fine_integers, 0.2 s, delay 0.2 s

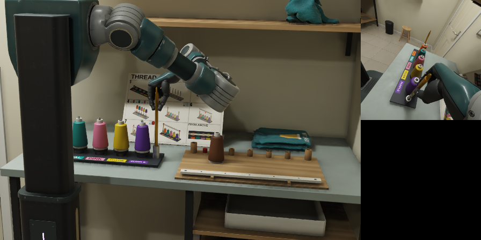R 438 -181 205, -26 7 -96, 14 99 3, 2, tips 16 33 124, 16 55 125, 7 45 63, -10 43 56, -22 41 51. Base. Camera -1196 -501 602, 96 14 -26, 15 -99 2
43795,-18073,20496,-1924,-28699,-748,207,1572,3316,12399,1631,5513,12548,675,4533,6267,-1010,4326,5569,-2185,4148,5106,0,0,0

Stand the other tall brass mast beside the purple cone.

43815,-18071,18420,-1921,-28696,-740,0,1728,4281,12105,1801,4473,12170,674,4529,6249,-1023,4355,5542,-2120,4075,5123,1,-1,1
